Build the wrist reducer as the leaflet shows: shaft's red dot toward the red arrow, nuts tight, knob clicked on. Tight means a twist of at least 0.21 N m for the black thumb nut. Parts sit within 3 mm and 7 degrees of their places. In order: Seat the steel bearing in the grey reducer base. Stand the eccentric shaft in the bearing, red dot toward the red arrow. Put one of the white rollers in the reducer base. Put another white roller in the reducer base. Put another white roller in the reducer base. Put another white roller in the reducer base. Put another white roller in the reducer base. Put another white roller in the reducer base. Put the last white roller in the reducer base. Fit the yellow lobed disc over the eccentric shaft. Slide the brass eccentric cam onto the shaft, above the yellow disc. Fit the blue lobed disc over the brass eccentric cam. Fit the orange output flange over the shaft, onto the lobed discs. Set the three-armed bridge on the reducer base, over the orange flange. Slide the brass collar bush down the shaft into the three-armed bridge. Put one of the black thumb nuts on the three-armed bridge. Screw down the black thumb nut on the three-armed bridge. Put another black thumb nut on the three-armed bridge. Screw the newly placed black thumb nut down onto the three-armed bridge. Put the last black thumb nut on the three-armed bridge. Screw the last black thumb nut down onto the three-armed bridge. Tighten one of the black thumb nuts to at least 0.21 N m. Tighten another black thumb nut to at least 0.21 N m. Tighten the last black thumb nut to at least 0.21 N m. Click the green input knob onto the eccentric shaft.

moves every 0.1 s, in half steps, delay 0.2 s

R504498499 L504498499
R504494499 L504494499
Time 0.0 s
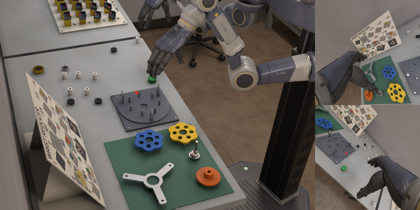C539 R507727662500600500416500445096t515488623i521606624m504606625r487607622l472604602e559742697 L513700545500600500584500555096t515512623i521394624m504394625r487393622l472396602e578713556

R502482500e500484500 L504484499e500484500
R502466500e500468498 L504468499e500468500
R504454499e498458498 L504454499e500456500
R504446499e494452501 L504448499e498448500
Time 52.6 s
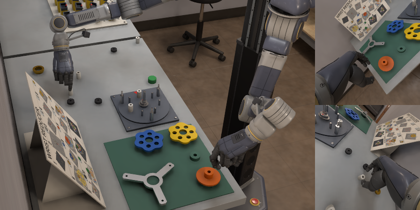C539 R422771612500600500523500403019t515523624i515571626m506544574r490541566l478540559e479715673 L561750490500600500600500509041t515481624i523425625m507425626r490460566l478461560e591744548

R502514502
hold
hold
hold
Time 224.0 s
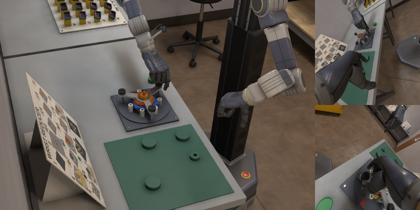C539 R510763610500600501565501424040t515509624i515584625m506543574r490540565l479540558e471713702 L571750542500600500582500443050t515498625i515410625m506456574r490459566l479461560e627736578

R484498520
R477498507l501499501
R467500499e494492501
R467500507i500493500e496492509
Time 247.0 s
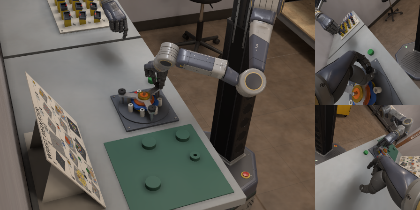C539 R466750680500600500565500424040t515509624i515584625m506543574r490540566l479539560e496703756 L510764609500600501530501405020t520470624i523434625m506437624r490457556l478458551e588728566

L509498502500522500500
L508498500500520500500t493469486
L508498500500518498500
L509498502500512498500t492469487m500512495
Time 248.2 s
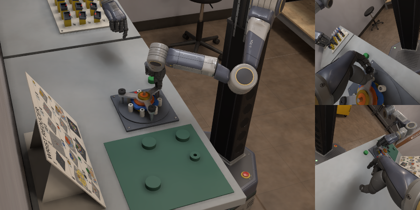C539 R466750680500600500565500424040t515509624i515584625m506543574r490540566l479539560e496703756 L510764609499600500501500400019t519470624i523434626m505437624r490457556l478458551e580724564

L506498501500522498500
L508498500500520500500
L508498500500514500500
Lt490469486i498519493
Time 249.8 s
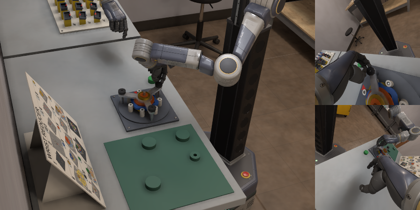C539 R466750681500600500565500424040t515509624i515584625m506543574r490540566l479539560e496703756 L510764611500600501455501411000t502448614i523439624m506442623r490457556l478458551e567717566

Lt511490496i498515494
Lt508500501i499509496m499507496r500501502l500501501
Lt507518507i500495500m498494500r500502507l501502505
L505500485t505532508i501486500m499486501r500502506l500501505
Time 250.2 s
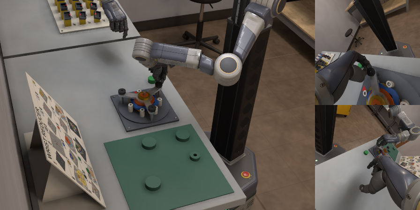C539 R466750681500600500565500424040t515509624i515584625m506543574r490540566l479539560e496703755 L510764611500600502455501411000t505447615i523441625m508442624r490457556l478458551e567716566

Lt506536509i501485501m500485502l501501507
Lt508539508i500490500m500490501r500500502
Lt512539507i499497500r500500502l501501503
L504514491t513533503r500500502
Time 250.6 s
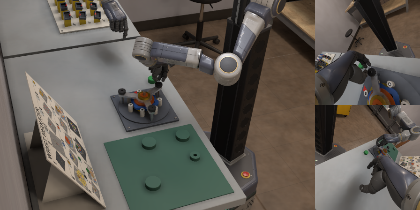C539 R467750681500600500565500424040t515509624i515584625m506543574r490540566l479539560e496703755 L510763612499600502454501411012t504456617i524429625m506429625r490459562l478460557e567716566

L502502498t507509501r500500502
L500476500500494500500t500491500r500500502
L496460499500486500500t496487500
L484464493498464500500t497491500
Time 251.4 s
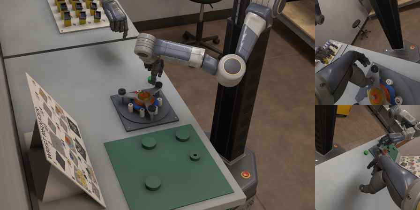C539 R467750681500600500565500424040t515509624i515584625m506543574r490540566l479539560e496703756 L506757608500600500481500402041t515482624i523426625m506426625r490460566l479461560e570716564

L471496490500424502500e539524500
L471496490500424502500
L473498489500422500500
L475498489500422500500
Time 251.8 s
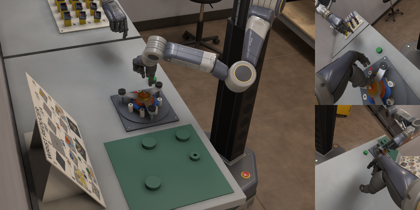C539 R467750680500600500565500424040t515509624i515584625m506543574r490540566l479539560e496703756 L498756605500600500539500408041t515481624i523426625m506426625r490460566l479461560e579721562

L475498489500424500500
L473498489500424500500
L473498489498422500500
L471496490498422500500
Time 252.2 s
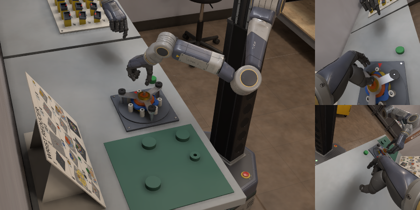C539 R467750680500600500565500424040t515509624i515584625m506543574r490540566l479539560e496703756 L492756603500600500584500446041t515481624i523426625m506426625r490460566l479461560e583726565

L471498490500422500500e466506522
L471498488500422500500e456500524
L468498486498422500500e445496528
L466500487498426500500e437490532
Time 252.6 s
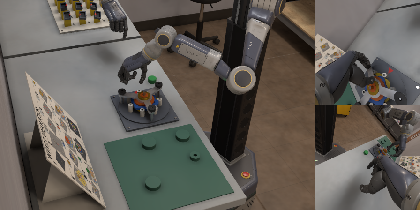C539 R467750681500600500565500424040t515509624i515584625m506543574r490540566l479539560e496703755 L485755600500600501600500503041t515481624i523426625m506426625r490460566l479461560e579729569

L466502487498432500500e435486532
L478512491500452500500e454490526
L489522494500474500500
L497516497
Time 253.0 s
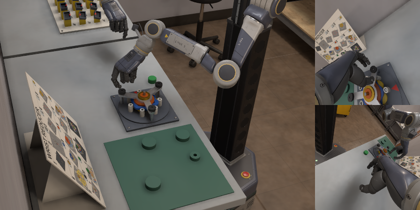C539 R466750680500600500565500424040t515509624i515584625m506543574r490540566l479539560e496703755 L477755597500600500583500556041t515481624i523426625m506426625r490460566l479461560e567727576

hold
hold
hold
L502512502
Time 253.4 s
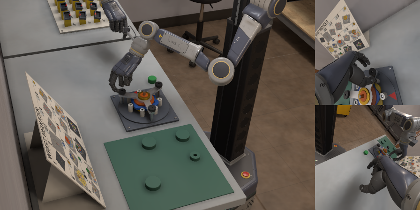C539 R467750680500600500565500424040t515509624i515584625m506543574r490540566l479539560e496703755 L475759596500600500576500565041t515481624i523426625m506426625r490460566l479461560e564727578

L504522501
L504524501
L502522500
L502512500
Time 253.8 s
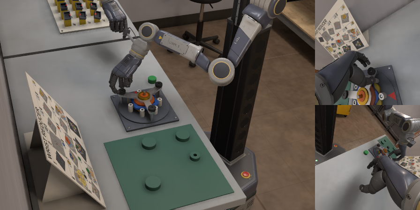C539 R466750681500600500565500424040t515509624i515584625m506543574r490540566l479539560e496703756 L475761597500600500576500565041t515481624i523426625m506426625r490460566l479461560e565728579

hold
L504500501
hold
Lt500497500i500503500m500504500
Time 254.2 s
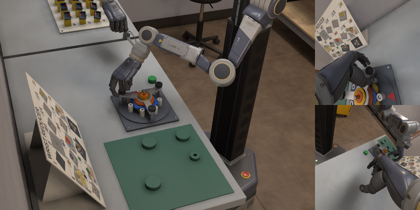C539 R467750680500600500565500424040t515509624i515584625m506543574r490540566l479539560e496703755 L475764597500600500576500565041t515481624i523426625m506426625r490460566l479461560e566729580

Lt500496500i500504500m500505500
L502498500t500496500i500504500m500505500
Lt499496500i500504500m500505500
Lt499496500i500504500m500505500
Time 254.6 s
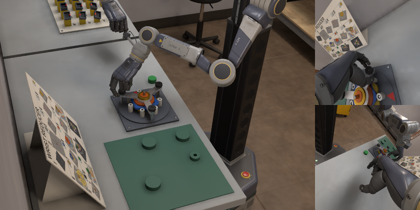C539 R467750680500600500565500424040t515509624i515584625m506543574r490540566l479539560e496703755 L475764597500600500576500565036t516479624i523428625m506429625r490460566l479461560e566729580

Lt500496500i500504500m500505500
Lt500495500i500504500m501500500
Lt500495500i500499500m500499500
Lt500494499i500502500m500504499
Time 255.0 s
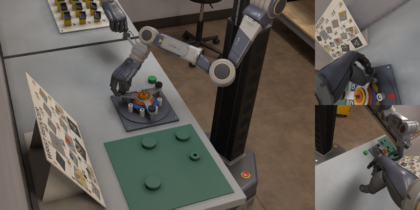C539 R466750680500600500565500424040t515509624i515584625m506543574r490540566l479539560e496703755 L475764597500600500576500565026t515474624i524433625m506434626r490460566l479461560e566729580

Lt502483495i499509498m499511496r500500498l500500498
Lt503473489i498515495m499516493r500500497
Lt503472488i498515495m499516493r500500497l501500497
Lt503470488i498516495m499517493r500500497
Lr500500497l501499497
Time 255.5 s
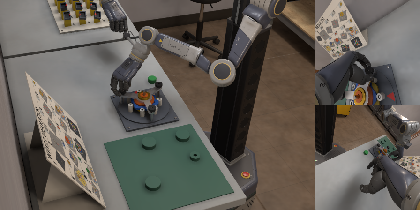C539 R467750680500600500565500424040t515509624i515584625m506543574r490540566l479539560e496703755 L475765597500600500576500565021t515471624i524435625m506435625r490460563l479461558e566729580

Lt504470488r500500497
Lr500500497l500500498
Lr500499497l500500498
L504498499500504498500
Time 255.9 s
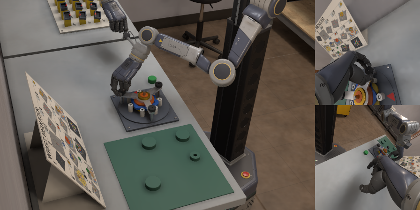C539 R466750680500600500565500424040t515509624i515584625m506543574r490540566l479539560e496703756 L475764597500600500576500565020t515471624i524436625m505436625r490460560l479460555e566729580

L504498499500526498500
L504498499500550500500r499499498l500499498
L504498501500562502500e532496469
L502498502500562502500t500468487i497516494r500499499
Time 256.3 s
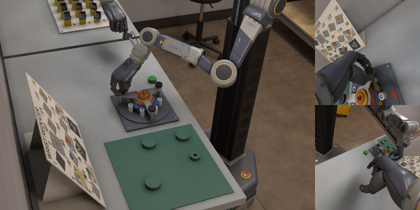C539 R466750681500600500565500424040t515509624i515584625m506543574r490540566l479539560e496703756 L475765597501600500585499553020t517471624i524435625m505437625r490459558l479460553e567729578

L502498502500560500500t499467486i497518494m501516493r500498499l500499499
L502498502500556500500t498467486m501515493
L503498503500550500500
L503498503500544500500
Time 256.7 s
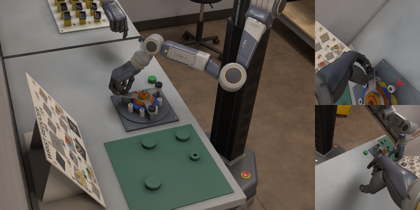C539 R467750680500600500565500424040t515509624i515584625m506543574r490540566l479539560e496703755 L475764596500600499599500510019t519470624i524435625m505437625r490457556l478459551e573728572

L503498503502538500500t496468486e499482484
L503498503502534502500
L503498505500532500500t494467486m501514494
L505498505500530500500
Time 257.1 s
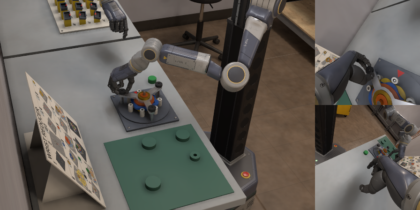C539 R466750680500600501565500424040t515509624i515584625m506543574r490540566l479539560e496703756 L475764596500600500598500479019t521470624i524435625m505438625r490457555l478458551e574724568

L505498505500526500500t492467486
L505498505500522500500
L505498505500518500500
L506498507500516500500t491468485
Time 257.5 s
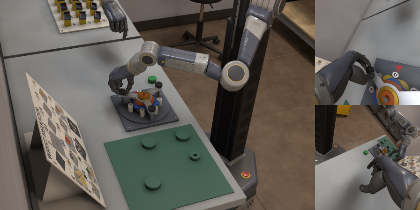C539 R466750680500600500565500424040t515509624i515584625m506543574r490540566l479539560e496703756 L475764596500600499592500461019t521470624i524435625m506438625r490457555l478458551e574723567

hold
L505498505502506498500t490468485
hold
Lt489468486
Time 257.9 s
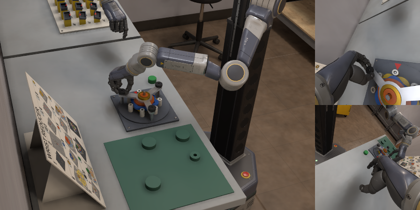C539 R466750680500600501565500424040t515509624i515584625m506543574r490540566l479539560e496703756 L475764596499600500589500454019t521470624i524434626m506438625r490457555l478458551e573722566

L506498507500504500500
L506498507500514500500t488468485
L505498505500524498500
L505498505500528498500
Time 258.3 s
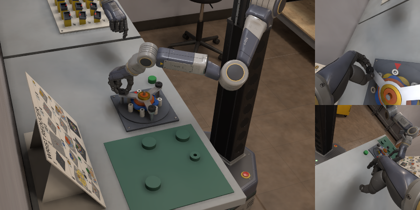C539 R466750680500600500565500424040t515509624i515584625m506543574r490540566l479539560e496703756 L475764596499600500588501452020t520471624i524435625m506438625r490457555l478458551e573722566

L505498505500528500500t487468485e483486498
L505498505500522500500
L504498501500516498500
L502498498500510500500i498514495
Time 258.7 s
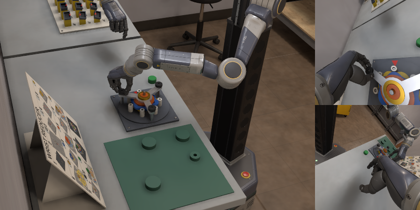C539 R466750681500600500565500424040t515509624i515584625m506543574r490540566l479539560e496703756 L475764597499600500578500437020t519471624i523436625m506437625r490457555l478458551e570720566

Li498512495m500518492
hold
hold
L501498496498514498500
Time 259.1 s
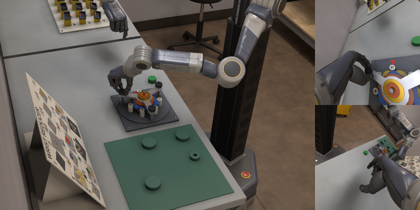C539 R467750681500600500565500424040t515509624i515584625m506543574r490540566l479539560e496703756 L475764597500600500574501433019t517471624i524439624m507435626r490457555l478458551e569719566

L501498496498526498500
L501498496500528500500
L498498492500524502500i499508497m498517493
L496498491498520500500
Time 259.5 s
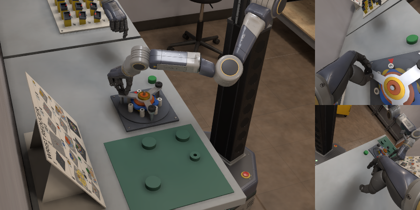C539 R467750681500600500565500424040t515509624i515584625m506543574r490540566l479539560e496703755 L476765598501600500566500425018t516471624i523441624m509435626r490457555l478458551e567718567

L494498491498516500500
Lm497518492
hold
hold
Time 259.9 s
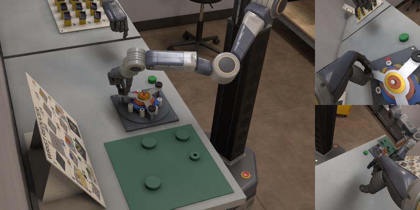C539 R467750681500600500565500424040t515509624i515584625m506543574r490540566l479539560e496703755 L476765598500600501556500417017t517470623i524442623m508435626r490457555l478458551e564716568

Lt490469486i499505498m499520490
L500500500500500500500
hold
Li499502500
hold
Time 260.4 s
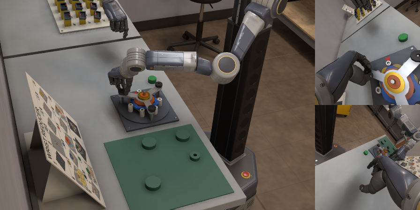C539 R467750680500600500565500424040t515509624i515584625m506543574r490540566l479539560e496703755 L477765598500600501555501417015t516469623i523444622m506435626r490457555l478458551e564717568

L502498502500500500500
hold
hold
hold
